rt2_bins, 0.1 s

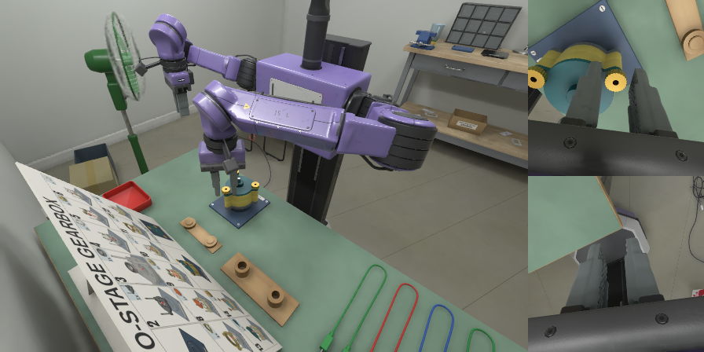R 381 -243 152, 0 0 -100, -28 -96 0, 22. L 491 73 91, 0 0 -100, 76 -65 0, 29. Camera 770 424 501, -59 -49 -64, -66 75 3

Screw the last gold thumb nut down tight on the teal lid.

0 128 128 128 128 128 128 197 128 128 128 128 128 169 177
